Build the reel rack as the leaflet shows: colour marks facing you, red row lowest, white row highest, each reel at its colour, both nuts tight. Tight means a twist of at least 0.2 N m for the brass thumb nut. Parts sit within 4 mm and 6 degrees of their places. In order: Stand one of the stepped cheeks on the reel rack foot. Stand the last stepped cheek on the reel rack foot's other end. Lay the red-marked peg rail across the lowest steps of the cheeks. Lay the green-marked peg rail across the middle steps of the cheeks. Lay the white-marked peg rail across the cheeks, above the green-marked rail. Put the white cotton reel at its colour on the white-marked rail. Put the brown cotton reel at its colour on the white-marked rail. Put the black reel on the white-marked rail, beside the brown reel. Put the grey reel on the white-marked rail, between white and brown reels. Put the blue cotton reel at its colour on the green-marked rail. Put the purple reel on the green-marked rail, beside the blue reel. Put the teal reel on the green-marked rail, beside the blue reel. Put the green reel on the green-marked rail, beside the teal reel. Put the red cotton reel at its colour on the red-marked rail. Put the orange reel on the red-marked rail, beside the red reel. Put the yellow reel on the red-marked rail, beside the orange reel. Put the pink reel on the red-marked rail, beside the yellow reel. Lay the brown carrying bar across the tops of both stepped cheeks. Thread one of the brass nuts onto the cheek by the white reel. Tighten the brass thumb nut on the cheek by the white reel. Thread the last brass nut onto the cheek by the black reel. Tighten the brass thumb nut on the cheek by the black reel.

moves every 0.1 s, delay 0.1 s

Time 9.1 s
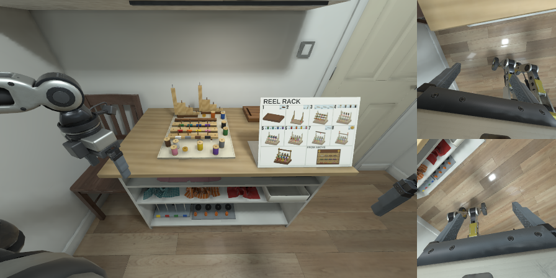C538 R606579281500600500594500466110e630530213 L432579313500600500594500466110e382510262 E521537

hold
R500497500 L500497500
R500491500e500491500 L500491500e500491500
R500483500e500482500 L500483500e500482500
R500477500e500478500 L500477500e500478500
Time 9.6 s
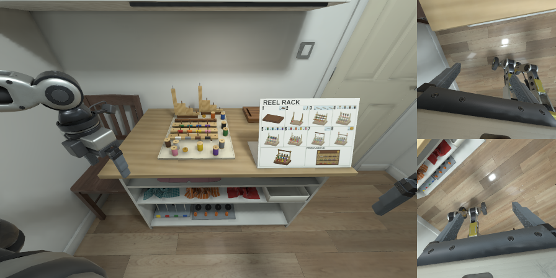C538 R606579281500600500594500466110e630531213 L432579313500600500594500466110e382511262 E521537

R500475500e500478500 L500475500e500478499
R500476500e500479500 L500476500e500479499
R500480500e500480500 L500480500e500480500
R500481500e500480500 L500481500e500481500
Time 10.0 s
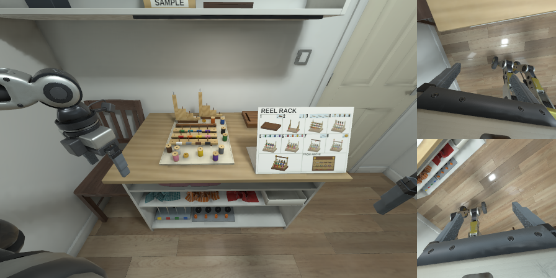C538 R606577281500600500594500466110e630531214 L432577313500600500594500466110e382511261 E521537

R500481500e500481500 L500481500e500481500
R500485500e500483500 L500485500e500482501
Re500488500 L500493500e500487502
hold
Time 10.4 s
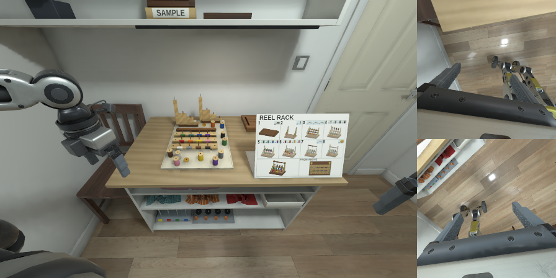C538 R606578281500600500594500466110e630530214 L432578313500600500594500466110e382510262 E521537

R500500500
hold
hold
L496495503500498500460
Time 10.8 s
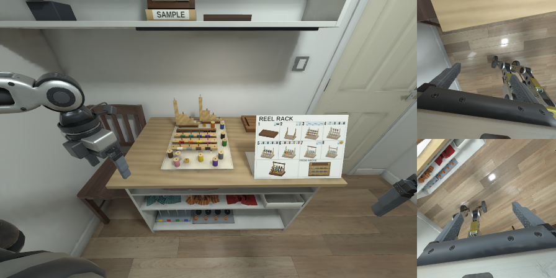C538 R606579281500600500594500466110e630530213 L432579313500600500594500466110e382510262 E521537

L491492506500494500460
L483501510501489500460
L475512514501485500460
L471518516501482500500
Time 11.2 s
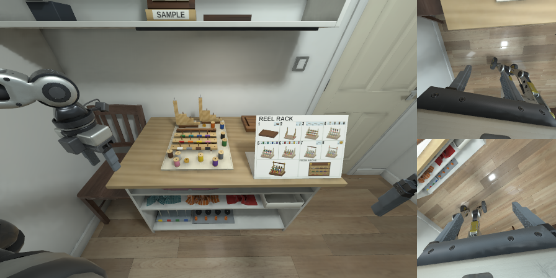C538 R606579281500600500594500466110e630530214 L426579316500600501597500477049e383508260 E521537

L470519517501481500500
L470519518501481500500
L470519518501481500500
L469519518502481500500
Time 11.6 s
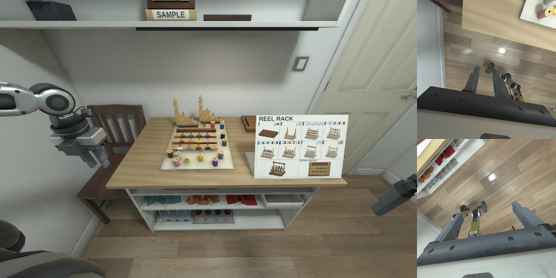C538 R606579281500600500594500466110e630530213 L413587323500600502600500506030e383509261 E521537

L469519518502481500500
L470519517501481501500
L470520517501481501500
L470519518502481501500
